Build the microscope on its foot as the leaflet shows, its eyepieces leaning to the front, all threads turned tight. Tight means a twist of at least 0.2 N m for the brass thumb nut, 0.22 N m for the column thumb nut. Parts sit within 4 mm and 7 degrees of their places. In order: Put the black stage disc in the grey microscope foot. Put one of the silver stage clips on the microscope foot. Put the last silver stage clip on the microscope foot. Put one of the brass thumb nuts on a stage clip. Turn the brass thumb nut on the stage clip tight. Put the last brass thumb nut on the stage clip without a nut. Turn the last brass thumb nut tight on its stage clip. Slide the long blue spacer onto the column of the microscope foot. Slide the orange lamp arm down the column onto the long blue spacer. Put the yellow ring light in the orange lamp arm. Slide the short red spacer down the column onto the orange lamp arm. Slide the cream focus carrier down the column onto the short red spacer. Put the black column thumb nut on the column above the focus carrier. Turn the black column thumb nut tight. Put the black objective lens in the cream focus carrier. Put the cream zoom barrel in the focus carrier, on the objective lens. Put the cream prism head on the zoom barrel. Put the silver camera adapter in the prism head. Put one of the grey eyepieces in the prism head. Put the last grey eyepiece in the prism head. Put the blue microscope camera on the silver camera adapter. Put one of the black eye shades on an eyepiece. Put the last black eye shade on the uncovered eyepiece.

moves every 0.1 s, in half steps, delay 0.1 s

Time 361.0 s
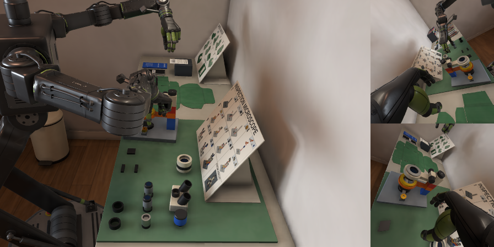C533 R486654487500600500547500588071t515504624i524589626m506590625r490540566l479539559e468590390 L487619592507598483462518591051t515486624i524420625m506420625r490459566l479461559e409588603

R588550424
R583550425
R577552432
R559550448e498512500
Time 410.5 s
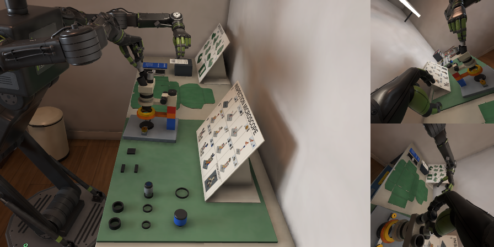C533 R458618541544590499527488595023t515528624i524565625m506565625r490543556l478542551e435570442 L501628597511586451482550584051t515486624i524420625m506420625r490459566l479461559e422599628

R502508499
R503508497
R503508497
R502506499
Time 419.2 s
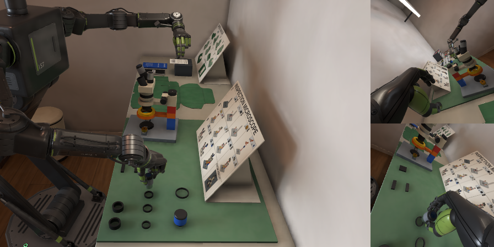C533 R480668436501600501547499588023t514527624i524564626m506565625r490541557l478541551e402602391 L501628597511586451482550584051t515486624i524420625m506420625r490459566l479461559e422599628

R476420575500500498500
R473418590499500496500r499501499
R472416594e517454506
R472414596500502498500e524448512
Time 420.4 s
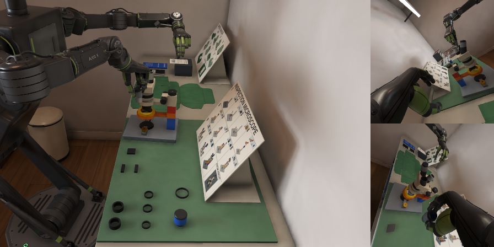C533 R462621502521598500550490586022t514527624i524564626m506565625r489542556l478542551e418573405 L501628597511586451482550584051t515486624i524420625m506420625r490459566l479461559e423599628

R461454614502506474500
R464458611502506474500
R470468602502506476500
R486492571502506482500
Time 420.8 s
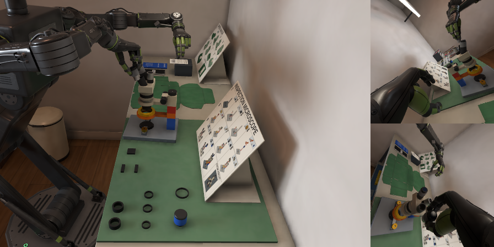C533 R456614522537593499550481585022t514527624i524564626m506565625r489542556l478542551e429566425 L501628597511586451482550584051t515486624i524420625m506420625r490459566l479461559e423599628

R500514537500504490500
R504516511
hold
hold
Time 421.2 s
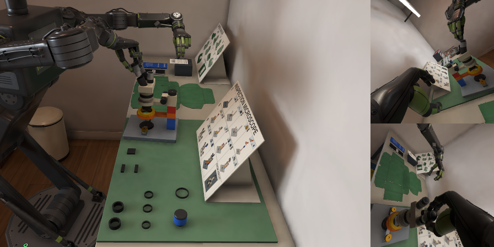C533 R457616528541591498551479584022t514527624i524564626m506565625r489542556l478542551e432568432 L501628597511586451482550584051t515486624i524420625m506420625r490459566l479461559e422599628

Rt501517495m501493498r500501500
hold
R499500498502498500500
R499504496502496500500
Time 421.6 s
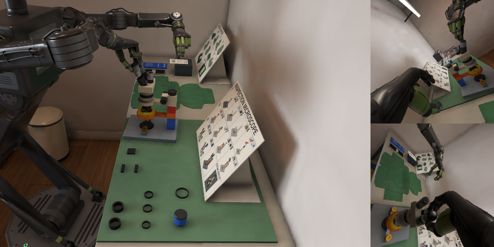C533 R457616528541591499550479584023t513527624i524564625m507565625r490543556l478542551e432568431 L501628597511586451482551584051t515486624i524420625m506420625r490459566l479461559e422599628

R499506494502496500500
R501506496500496500500
R503506497
R502508499
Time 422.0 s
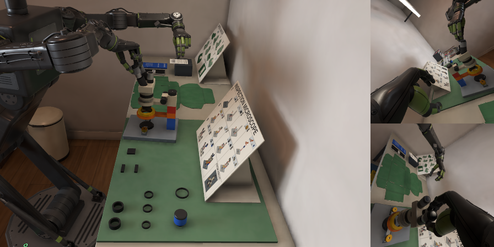C533 R458618527541591500548479585023t513527624i524564625m507565625r490543556l478542551e432570430 L501628597511586451482550584051t515486624i524420625m506420625r490459566l479461559e422599628

R502508499
R500508498e501502502
R500508498t503517495e501502502
R500508498e501504502
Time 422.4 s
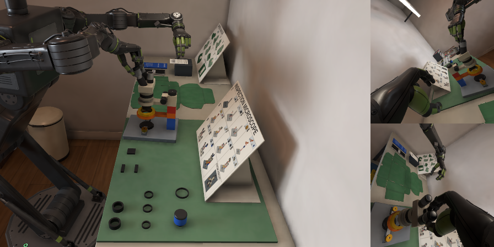C533 R459621527541591500548479585023t513527624i524564626m507565625r490543556l478542551e432571430 L501628597511586451482550584051t515486624i524420625m506420625r490459566l479461559e422599628

R502508499
R502506499
R502506499
R500506498
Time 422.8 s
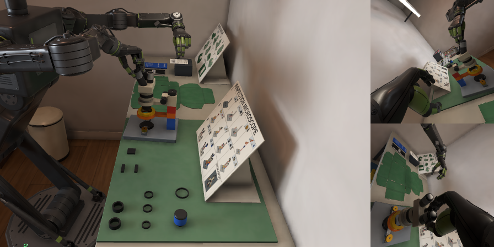C533 R460623527541591500548479585023t514527624i524564626m507565625r490543556l478542551e432572430 L501628597511586451482550584051t515486624i524420625m506420625r490459566l479461559e422599628

R500504498
R499502498
hold
hold
Rt502509498i499495499m500496499
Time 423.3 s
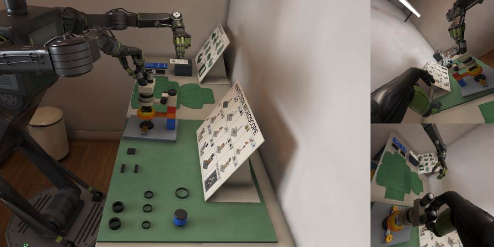C533 R460623527541591500548479585024t514527624i524565626m507565626r490543556l478542551e432573430 L501628597511586451482550584051t515486624i524420625m506420625r490459566l479461559e423599628

Rt500501500i500500501m500499500
Rt500498500i500502500m500502500
Rt500496500i500504500m500504500
Rt501490500i500512499m500511500r500499502l500499501
Rt501490500m500511499r500500504l501498505
Rt501495500i500507499m500507499r500499504l500499504
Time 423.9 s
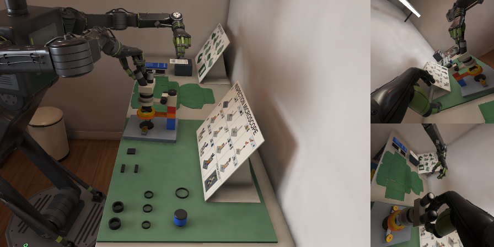C533 R460624527541591500548479585042t514518624i524574626m507575625r490542558l478541552e432573430 L501628597511586451482550584051t515486624i524420625m506420625r490459566l479461559e423599628

Ri500502500m499502500r501497504l501498504
Rr500498504l500499504
Rr500499505l501499504
R492486498m500499500l500501503
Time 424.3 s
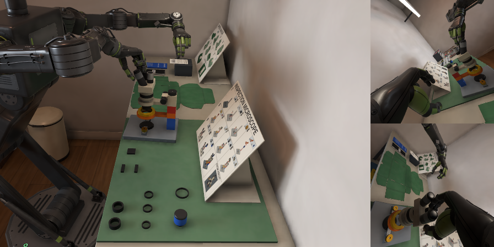C533 R460623527541591500548479585045t515517624i524576625m506577625r490540563l478539558e432573430 L501628597511586451482550584051t515486624i524420625m506420625r490459566l479461559e422599628

R480462499r500500502l501500502
R481450485501506502500t500494500i500506500m500505500r500500501
R490456463503516507500
R512478433503528513500
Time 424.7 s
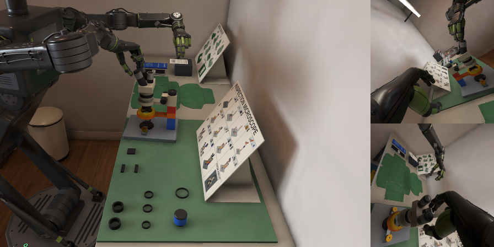C533 R457616525539592499551479583049t515515624i524579626m506579625r490540566l479539560e430568427 L501628597511586451482551584051t515486624i524420625m506420625r490459566l479461559e422599628

R536502406504540517500i500501500e476498445
R551518389506548520500e473508440
R554522383506552520500e471514440
R552522383508552520500e470520444
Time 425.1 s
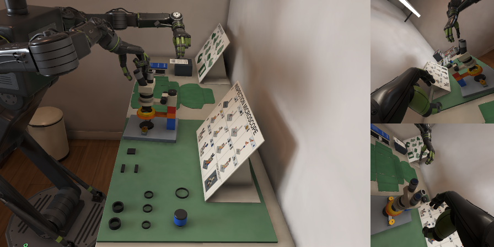C533 R467618501524597492580485559055t515511624i524582626m506582625r490540566l479539560e424569414 L501628597511586451482550584051t515486624i524420625m506420625r490459566l479461559e423599628

R552522381510550521500e468524445
R552524381510550519500e467522449
R550528380510548517500e467522455
R550534384509540512500e469528458
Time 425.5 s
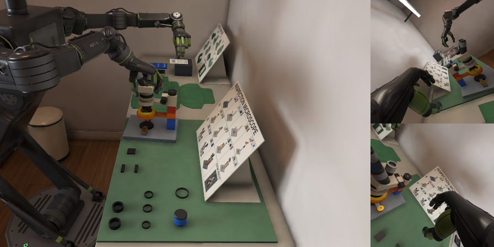C533 R476623479508599494596494529055t515511624i524582626m506582625r490540566l479539560e416574403 L501628597511586451482550584051t515486624i524420625m506420625r490459566l479461559e422599628

R547544388508530508500e470532462
R544556391505520505500e471534467
R543564395503512503500e475536474
R540568396501506502500
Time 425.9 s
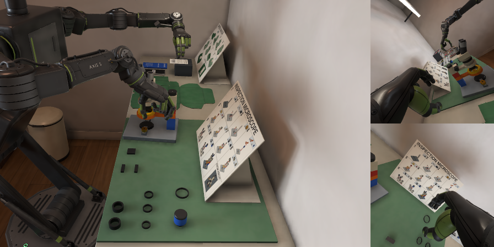C533 R487636453501600499600499508055t515511624i524582626m506582625r490540566l479539560e409581395 L501628597511586451482550584051t515486624i524420625m506420625r490459566l479461559e422599628

R538570398500504500500
R538572400
R538572400500502500500
R538572400
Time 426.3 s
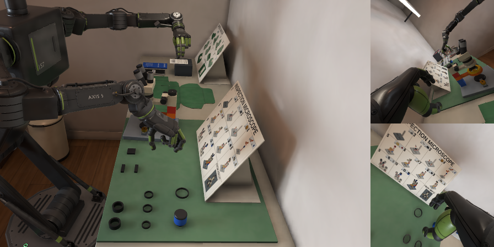C533 R496652431500600499600501506055t515511624i524582626m506582625r490540566l479539560e406590392 L501628597511586451482550584051t515486624i524420625m506420625r490459566l479461559e422599628

R540570400500502498500e508532508
R536570406500502498500e519534517
R534570414502502500500
R526564432
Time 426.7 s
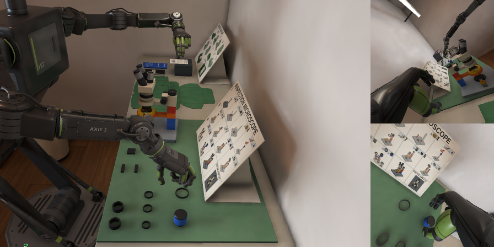C533 R503665412499600500600501505055t515511624i524582626m506582625r490540566l479539560e409597395 L501628597511586451482550584051t515486624i524420625m506420625r490459566l479461559e422599628

R513556460500502498500
R504536484
hold
hold
